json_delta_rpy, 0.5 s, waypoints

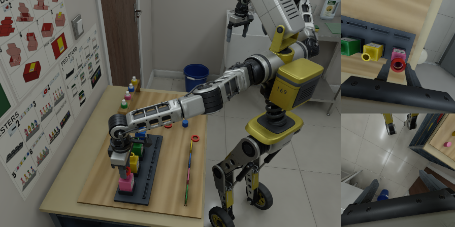R 389 -110 295, 0 0 -100, 0 100 0, 110. L 31 765 139, 0 0 -100, -74 67 0, 38. Base. Camera -541 986 899, 62 -45 -64, -57 -82 2

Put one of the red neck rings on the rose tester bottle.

{"right": {"position": {"x": 0.4, "y": 0.3, "z": -0.4}}, "left": {"position": {"x": 0.9, "y": 0.8, "z": -12.8}, "rotation": {"roll": 0.2, "pitch": 0.1, "yaw": -0.1}, "grip": 0.25}, "base": {"forward": -0.5, "left": 0.0, "turn_left": 0.0}}
